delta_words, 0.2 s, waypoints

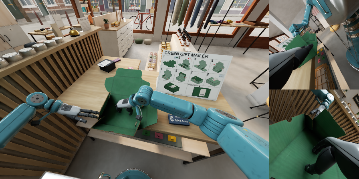R -58 489 293, 1 100 8, -95 -1 31, 49, tips 16 15 124, 21 78 126, 4 80 125. L -297 494 248, 24 97 1, -97 24 -4, 29, tips 55 -104 75, 27 -143 97, 3 -153 103. Base. Head 8 45. Camera 1327, 0 70 71, 100 0 0

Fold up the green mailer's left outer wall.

R right 6 down 16 tipright 1 open 6t498495500i501499500m500500500 L left 21 down 4 near 13 ccw 3 tipright 3 open 1t500500500i499499500m501497495 B500500500
